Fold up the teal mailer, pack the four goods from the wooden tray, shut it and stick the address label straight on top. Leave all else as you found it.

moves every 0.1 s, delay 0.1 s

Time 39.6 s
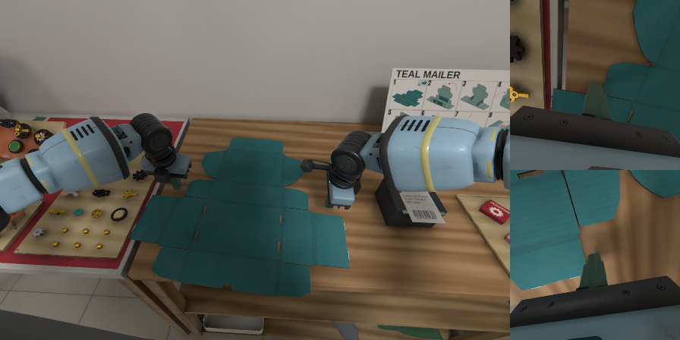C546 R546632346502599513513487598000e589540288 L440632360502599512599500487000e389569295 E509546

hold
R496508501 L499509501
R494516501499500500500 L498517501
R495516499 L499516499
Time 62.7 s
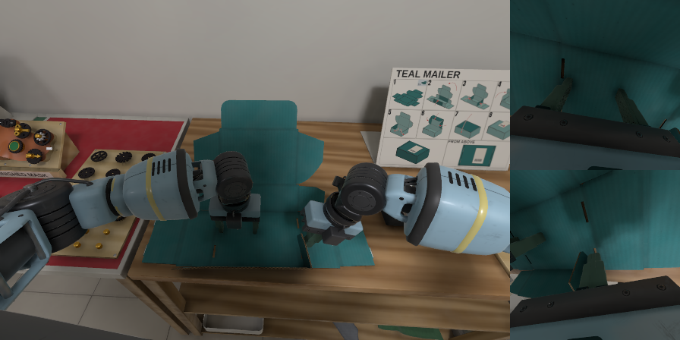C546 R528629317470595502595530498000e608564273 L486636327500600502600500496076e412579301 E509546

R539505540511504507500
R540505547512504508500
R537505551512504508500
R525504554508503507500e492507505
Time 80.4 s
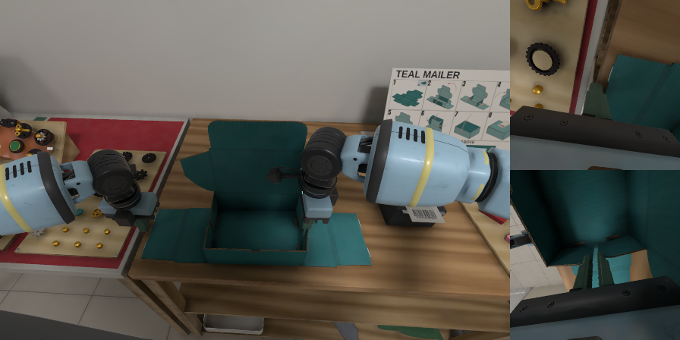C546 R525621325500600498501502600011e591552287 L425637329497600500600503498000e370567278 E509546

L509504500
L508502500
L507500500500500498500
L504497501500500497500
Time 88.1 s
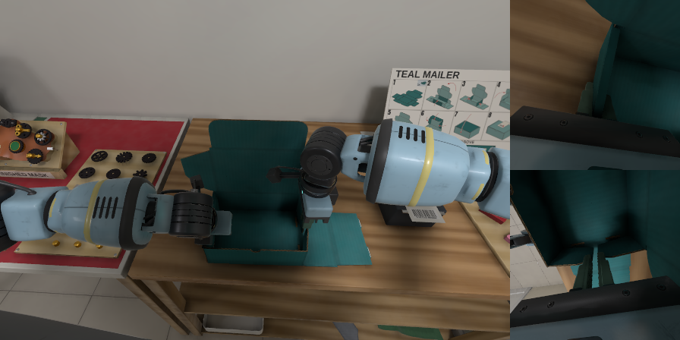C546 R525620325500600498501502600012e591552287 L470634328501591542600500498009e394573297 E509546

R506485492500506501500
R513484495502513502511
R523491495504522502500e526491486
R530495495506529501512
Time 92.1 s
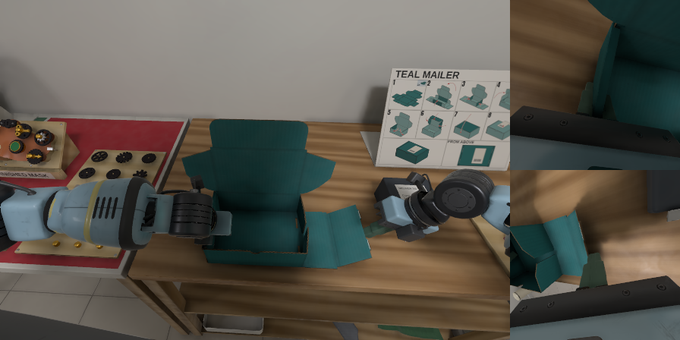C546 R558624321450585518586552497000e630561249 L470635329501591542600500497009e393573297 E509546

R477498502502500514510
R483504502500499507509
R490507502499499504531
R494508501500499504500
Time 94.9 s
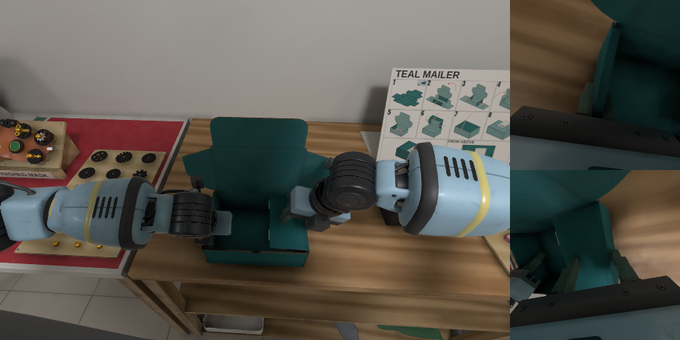C546 R518618324476594524597526497060e603553280 L470635329501591542600500497009e393573297 E509546

R498511511506501487500
R499512506507501487500
R500513503508501486495
R502515501508500488500
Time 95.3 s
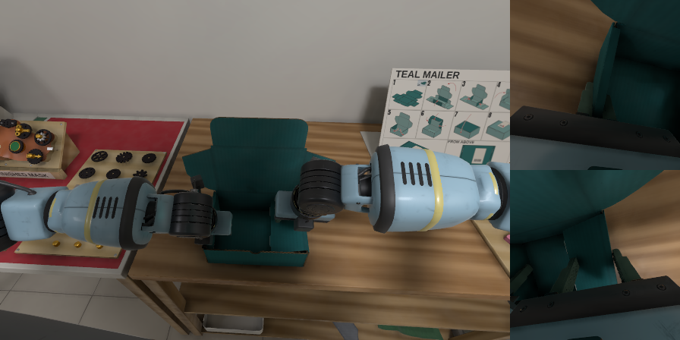C546 R518623328495594534600506497060e593552286 L470635329501591542600500497009e393573297 E509546

R503517500508500490483
R508518500505500489500e486503506 L500508502
R507518498502499489490
R505512499500499493490
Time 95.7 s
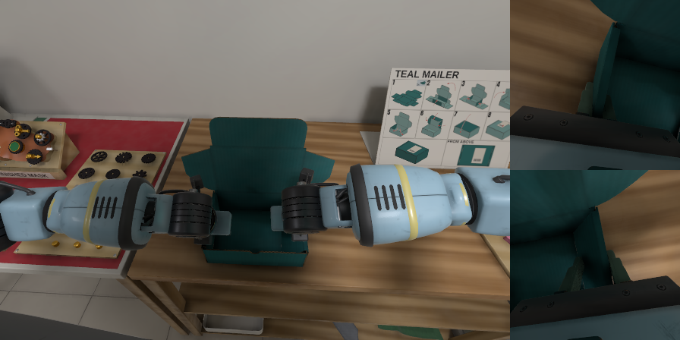C546 R521627328512589544599489496037e586552288 L470634328501591542600500497009e393573296 E509546

R501508499499499498490
R500507499499500500490
R499508499499500501490
R499508499499500503490
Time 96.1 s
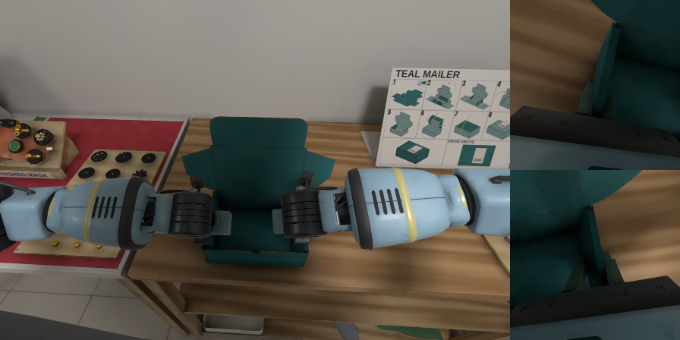C546 R523628328512589545599488497026e587552288 L470634328501591542600500497009e393573297 E509546

R499509499499500506490
R499509499499500507490
R500508499499500507490
R500508499499501504491
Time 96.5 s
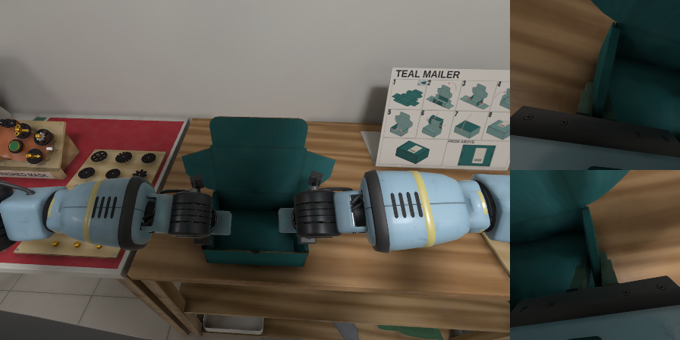C546 R523628328503589545600498497016e592553286 L470634328501591542600500497009e393573296 E509546

R499508499498500500493
R499508499498500499493
R498508499498500499494
R497508499498500500495
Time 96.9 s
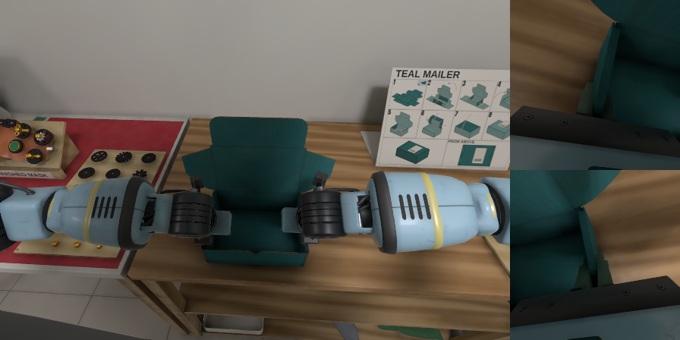C546 R524628328501589545600500496009e594554285 L470634328501591542600500497009e393573296 E509546

R497508499499499500500
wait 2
R499514499498499500508
R500521499
R500525499e497511499
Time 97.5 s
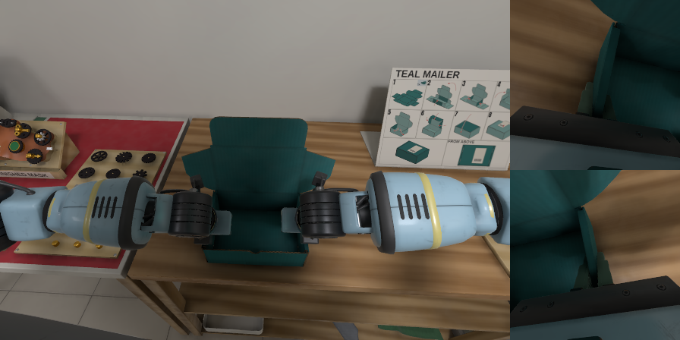C546 R524629328502590544600500496010e594554285 L470634329501591542600500497009e393573297 E509546

R500520499499499501508e498508499
R501519499
R501520499500499500500
R501519500
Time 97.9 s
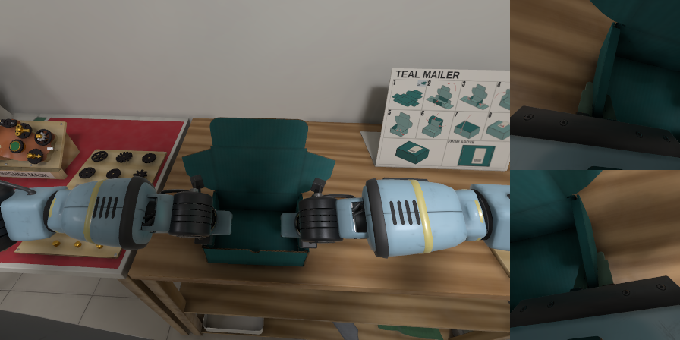C546 R524634328501590543600500496010e593557285 L470635329501591542600500497009e394573297 E509546

R501519500501499500500
hold
hold
hold
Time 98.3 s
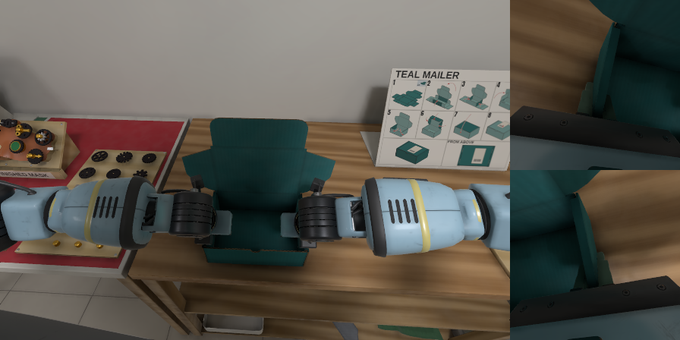C546 R524634328502591542600500496010e593557286 L470635329501591542600500497009e394573297 E509546

R501519501
R501520501
hold
R501521501
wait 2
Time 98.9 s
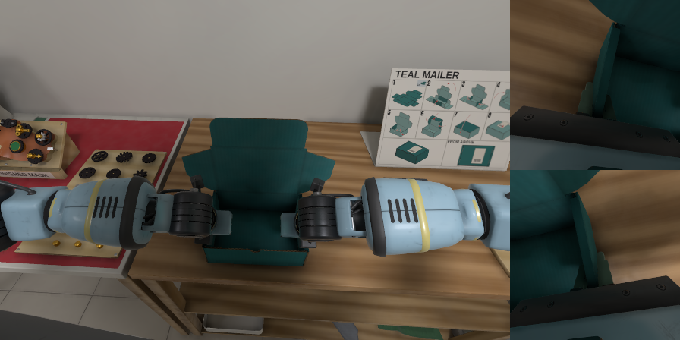C546 R524634328502591542600500496010e593557286 L470635329501591542600500497009e394573297 E509546

R501520501503499500524 L500508502503500500525
hold
L500508502
hold
hold
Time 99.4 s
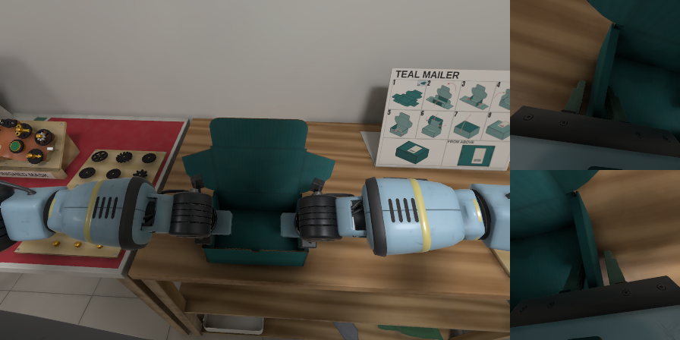C546 R523635327501591541600501497034e593557285 L470634329501591542600500497034e393573297 E509546

hold
R502510499 L499500498
R502494494 L499485492
R501475488e507485499 L500468487502499500500e496487503
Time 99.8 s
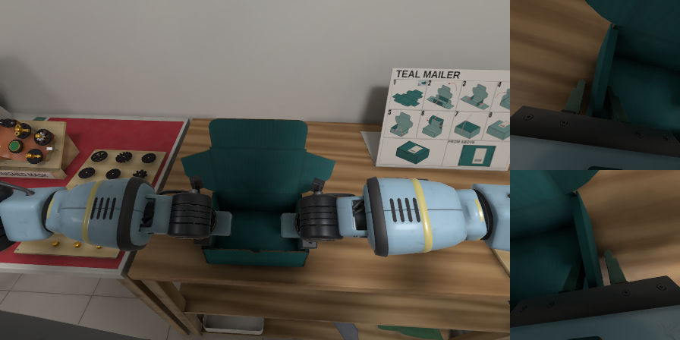C546 R524634326501591540600500497034e593557284 L470633327501591542600500497034e393573296 E509546

R500456485e508474499 L501455483e496480505
R503452483502500500503e512472496 L496456484500500500500e493479503
R509457482498500500500e515474493 L488464488498501500500
R524467482494500500512e526477485 L475475494494502500503
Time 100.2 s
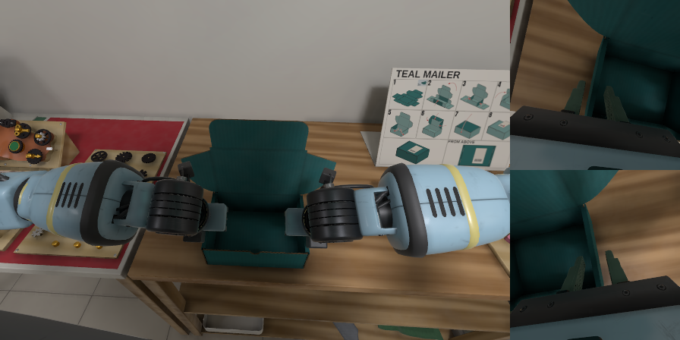C546 R526615318501590543600500497037e599545283 L468614320501590543600500497034e389564297 E509546

R541479481489500501500e540482473 L459486500490503501500
R554487480486500501511e545486464 L448492503488504502504
R558490480485500501500e543489460 L445494504487505502500
R545494484488500501500 L444494505487505501500
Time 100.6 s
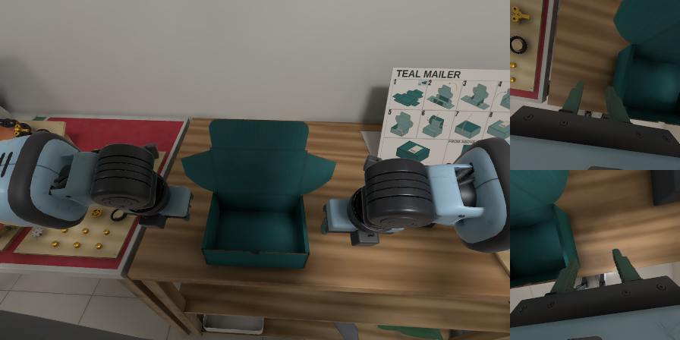C546 R543607311501596529600500497060e612540273 L451609321502595530600501492038e376557289 E509546

R522498492 L443495505487505501500
L455495504490504501500
R499502501499500499500 L478499502495502501503
R500502500
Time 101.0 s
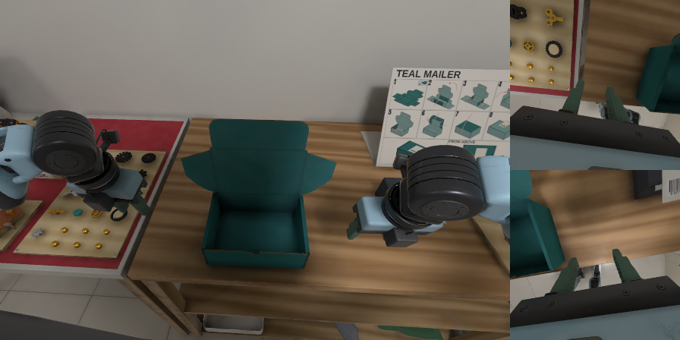C546 R552606308500598522600500497060e621538264 L430606322503599514599499485041e364551274 E509546

hold
hold
hold
hold
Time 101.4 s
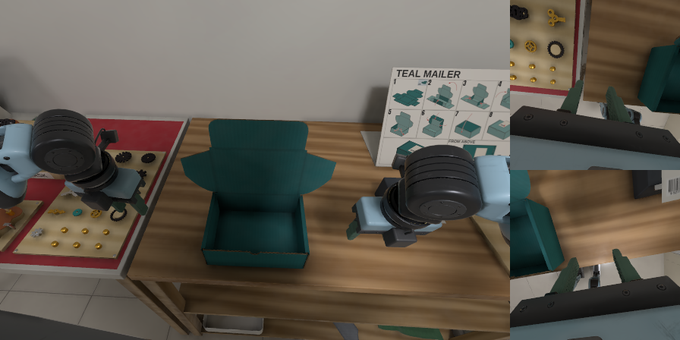C546 R552606308501598521600500497060e621538265 L430606322502599514599500485041e363551274 E509546

L499501499
L499501499
hold
hold
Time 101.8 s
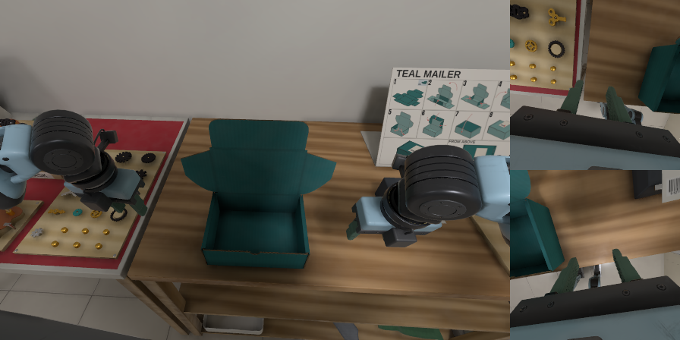C546 R552606308501598521600500497060e621538265 L430606322502599514599500485041e363551274 E509546

L500501500 B499498502
B498493509
R500501499 B496486519
B494478528
B493472535
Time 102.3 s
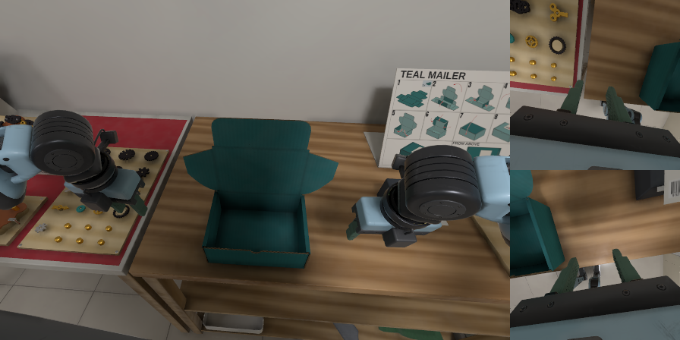C546 R552606308501598521600500497060e621538265 L430607322502599514599500485041e364551273 E509546

B492468539
B491467541
B491468541
B492470539
